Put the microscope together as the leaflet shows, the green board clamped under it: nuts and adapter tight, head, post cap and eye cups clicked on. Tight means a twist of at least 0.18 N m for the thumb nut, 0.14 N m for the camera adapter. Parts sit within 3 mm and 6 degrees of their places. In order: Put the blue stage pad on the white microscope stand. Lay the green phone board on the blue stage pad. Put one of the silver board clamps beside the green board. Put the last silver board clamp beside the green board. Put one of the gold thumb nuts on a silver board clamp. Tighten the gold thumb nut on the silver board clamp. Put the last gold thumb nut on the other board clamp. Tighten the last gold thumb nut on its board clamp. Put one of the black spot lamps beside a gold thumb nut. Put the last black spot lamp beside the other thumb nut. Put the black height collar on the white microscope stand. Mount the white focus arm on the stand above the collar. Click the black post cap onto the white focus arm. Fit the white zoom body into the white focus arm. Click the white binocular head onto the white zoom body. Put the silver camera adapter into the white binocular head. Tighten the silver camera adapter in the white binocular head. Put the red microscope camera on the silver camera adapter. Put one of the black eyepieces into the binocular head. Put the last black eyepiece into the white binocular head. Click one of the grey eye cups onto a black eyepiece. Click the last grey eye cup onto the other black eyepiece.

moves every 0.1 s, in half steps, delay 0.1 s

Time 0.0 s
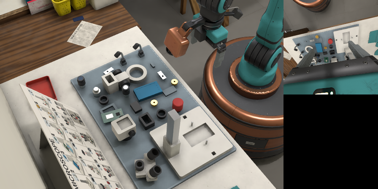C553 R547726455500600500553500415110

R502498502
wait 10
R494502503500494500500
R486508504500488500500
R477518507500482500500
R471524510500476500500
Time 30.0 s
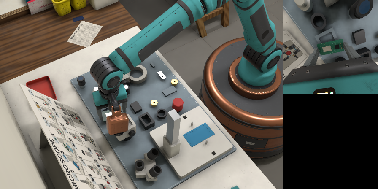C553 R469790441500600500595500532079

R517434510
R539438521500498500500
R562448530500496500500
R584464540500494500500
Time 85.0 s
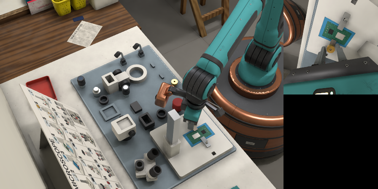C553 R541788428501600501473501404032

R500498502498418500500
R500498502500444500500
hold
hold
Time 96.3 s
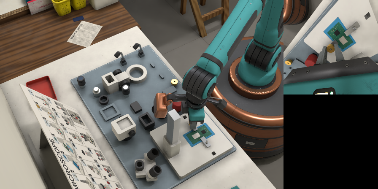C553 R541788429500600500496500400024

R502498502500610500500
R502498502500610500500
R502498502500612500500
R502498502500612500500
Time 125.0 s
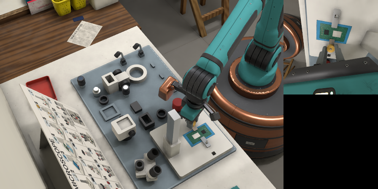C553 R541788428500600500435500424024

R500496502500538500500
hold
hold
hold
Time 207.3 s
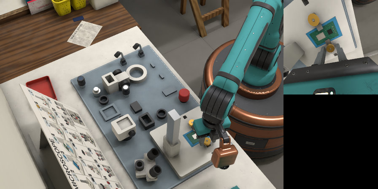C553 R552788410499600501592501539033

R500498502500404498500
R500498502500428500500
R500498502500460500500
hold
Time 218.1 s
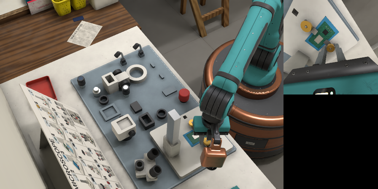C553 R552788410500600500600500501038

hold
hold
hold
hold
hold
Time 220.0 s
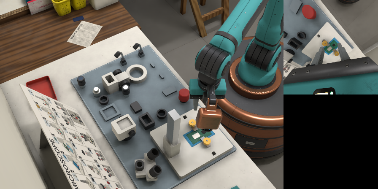C553 R548768434500600500600500499044

R457484620502520500500
R450488613502526500500
R442492610500530502500
R437494609502532502500
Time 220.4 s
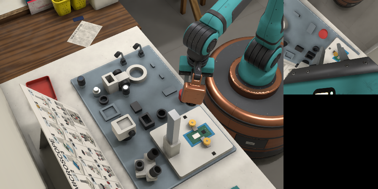C553 R540765455501600500599499487040

R433494605502534502500
R435496603502536500500
R435498603500538502500
R435500605500538502500
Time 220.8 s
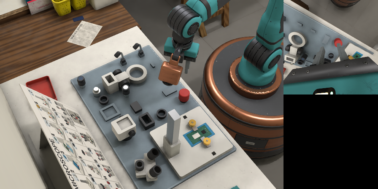C553 R529765473501600500594499467040

R433500605502540502500
R430504602502542500500
R424504598502544500500
R422506599502546502500
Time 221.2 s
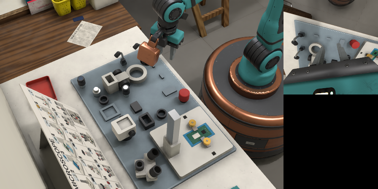C553 R517765491501600500583499445040

R418502599502546502500
R420502599502544502500
R425502592502542502500
R436512581502538502500
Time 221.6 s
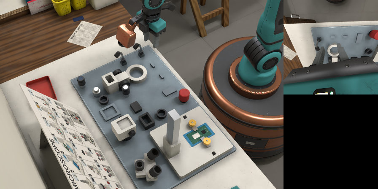C553 R503766508501600499565499424040

R453528558502528502500
R470546536502516502500
R486558516
R495560507
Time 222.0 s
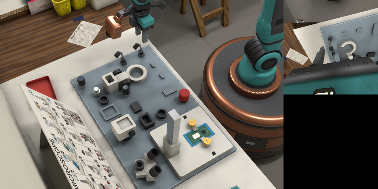C553 R495772518500600500552500415040

R500558502
R500554500500500500500
R500548500
R500536500
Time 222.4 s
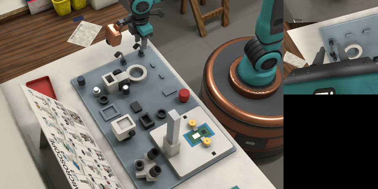C553 R494782518501600501552500415040

R502520500
hold
hold
hold
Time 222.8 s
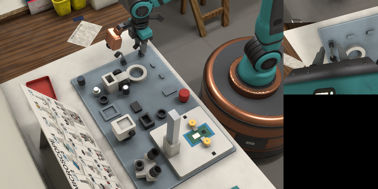C553 R494786518501600500552500415040

hold
hold
R502496498
hold
hold
R504498499
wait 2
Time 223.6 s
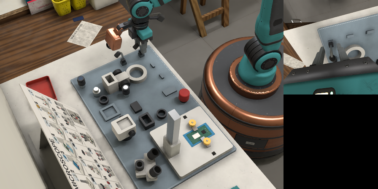C553 R494786518501600500552500415040

hold
R502506500500502500495
R502514500500502500489
R502522500
R500524500500500500497
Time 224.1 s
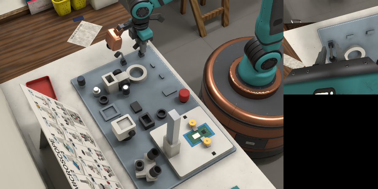C553 R495787518501600500552500414029

R502522500
R502518498
R502510498
hold
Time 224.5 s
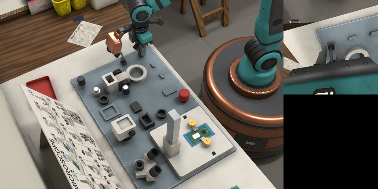C553 R494791518501600500551500414026

hold
hold
R502498500500500502474
hold
hold
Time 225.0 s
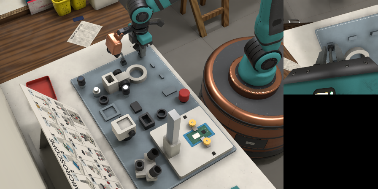C553 R494792518501600501552500414020

hold
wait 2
R502488502
R502478502
R502470500
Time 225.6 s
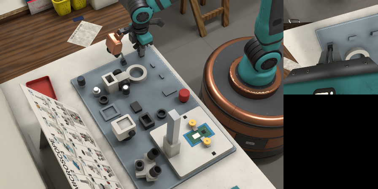C553 R494791518500600501552500414015

R502468500
R502464500
R502456502
R502442502
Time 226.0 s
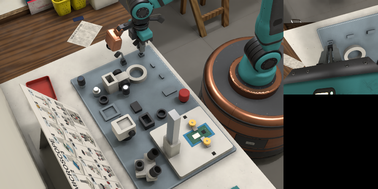C553 R494786518500600501552500414015

R504432499500502500500
R511424493500508500500
R518422480500516500500
R528438464500528500500
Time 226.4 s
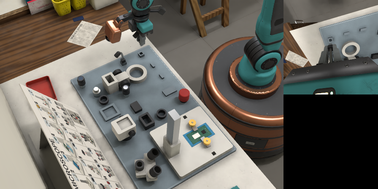C553 R495775517500600501549500413015

R534460447500536500500
R541482438500542498500
R542490436500544500500
R544492438498544500500
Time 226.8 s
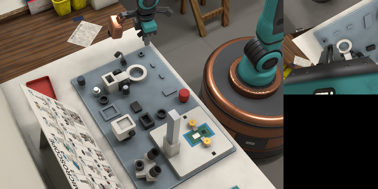C553 R501768508500600501529501404015

R544494438498544500500
R545492440498544500500
R543492440500546500500
R541492440500546500500
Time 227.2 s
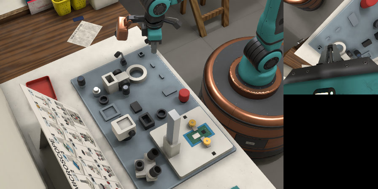C553 R508767498500600500502500400015

R539494441500544500500
R541496440500544498500
R543494440498544500500
R543494440498544500500
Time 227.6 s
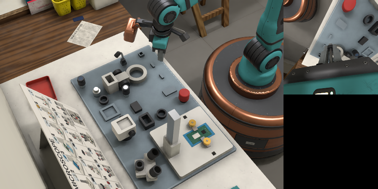C553 R515767487500600501475501403015

R543494440498544500500
R542496438500544498500
R544498432500544498500
R544498420500542500500
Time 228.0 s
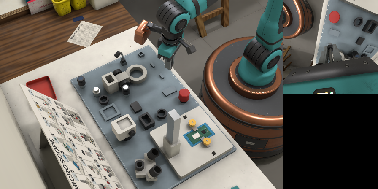C553 R523766476500600500449500414015

R547498407500540500500
R548500399500532500500
R545504397498526498500
R543506398498518498500
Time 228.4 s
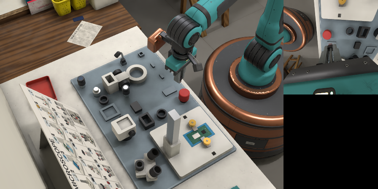C553 R531766460500600501431501428015

R541504398498516500500
R541504398500512500500
R544504400500512500500
R546504399498512498500
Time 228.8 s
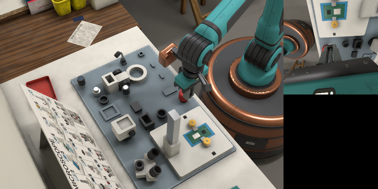C553 R538767442500600501424500435015

R550504399498512498500
R549502397498514500500
R547502397498512500500
R544504400498512500500
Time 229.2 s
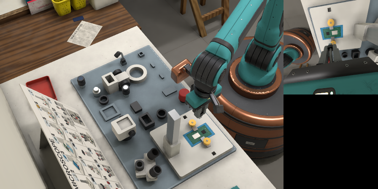C553 R547768424500600500419500441015

R542508406498512498500
R538516417500510498500
R531524429500508498500
R526532450
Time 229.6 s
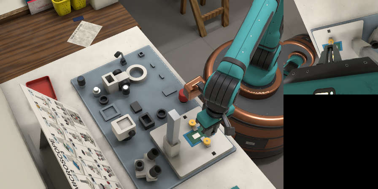C553 R554771407500600500415500447015

R522538467
R516540484
R509542493
R506540499
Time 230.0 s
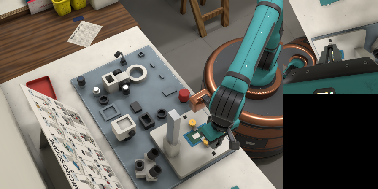C553 R557778401501600500414501448015

R502536502
R502530502
R501528504
hold
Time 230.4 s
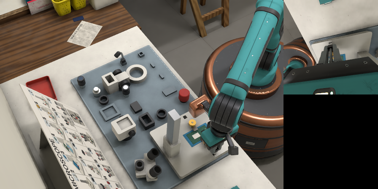C553 R558785401501600500415501448015

R501506504
hold
R500498502
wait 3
R501496504
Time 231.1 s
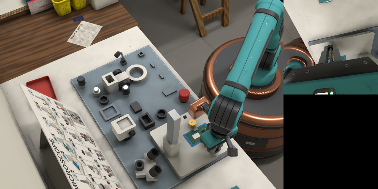C553 R558787401501600500415501448015

hold
hold
R501496504502500504500
R501496504507500507500
R501496504
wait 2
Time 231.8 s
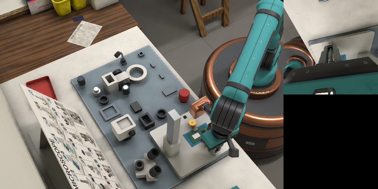C553 R558786401498600503415500448015

R501500504
R500502502
R501504504
R500504502
